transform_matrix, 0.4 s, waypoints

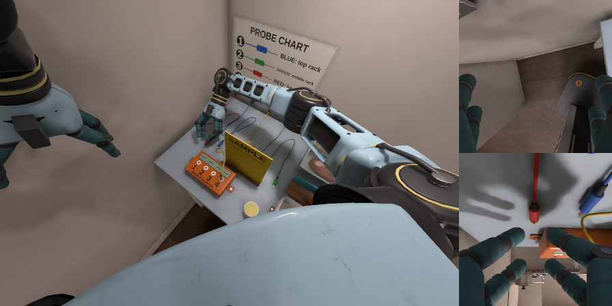R 496 -60 52, -45 57 -69, -78 -62 0, 20, tips 19 -18 131, 19 18 131, -19 17 131, -19 -17 131. L 325 191 335, 7 42 -90, 30 -87 -39, 112, tips 19 66 131, 19 -66 131, -19 -66 131, -19 66 131. Base. Head -20 60. Camera 117 -23 552, 47 -17 -87, -34 -94 0
right matrix: 0.426 -0.785 -0.450 0.496 -0.541 -0.620 0.569 -0.060 -0.726 0.001 -0.688 0.052; gripper: 0.020; thumb: 0.019 -0.018 0.131; index: 0.019 0.018 0.131; middle: -0.019 0.017 0.131; ring: -0.019 -0.017 0.131
left matrix: 0.951 0.303 0.066 0.325 0.249 -0.871 0.423 0.191 0.185 -0.386 -0.904 0.335; gripper: 0.112; thumb: 0.019 0.066 0.131; index: 0.019 -0.066 0.131; middle: -0.019 -0.066 0.131; ring: -0.019 0.066 0.131
base: 0.000 0.000 0.000
head: -0.351 1.043

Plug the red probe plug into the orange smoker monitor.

right matrix: 0.426 -0.790 -0.441 0.495 -0.546 -0.613 0.571 -0.060 -0.721 -0.002 -0.693 0.026; index: 0.019 0.019 0.131; middle: -0.019 0.018 0.131; ring: -0.019 -0.018 0.131
left matrix: 0.951 0.303 0.065 0.325 0.249 -0.871 0.423 0.191 0.185 -0.386 -0.904 0.335
